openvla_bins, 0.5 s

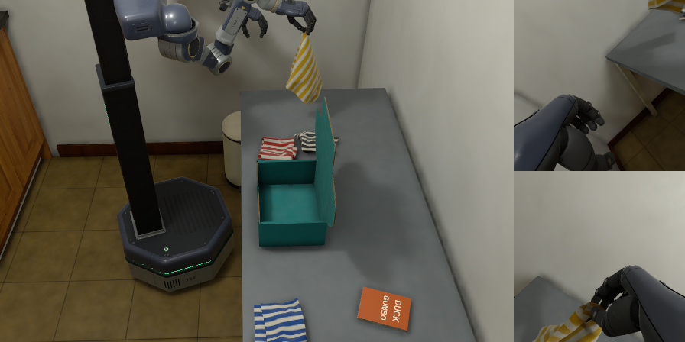R 164 -485 1784, 38 67 64, 92 -29 -25, 0, tips 16 44 122, 21 58 125, 4 58 124, -13 55 122, -28 57 109. L -10 -576 2200, 14 73 67, -98 -1 22, 43, tips 15 -18 124, 21 -76 125, 4 -76 125, -12 -76 122, -27 -78 109. Base. Camera 2044, 0 -72 -69

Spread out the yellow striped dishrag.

143 100 157 128 115 115 1 128 128 128 128 128 128 128 128 128 128 128 128 128 128 128 128 128 128 128 128 128 113 128 128 128 128 128 128 128 128 128 128 128 128 128 128 128 110 136 109
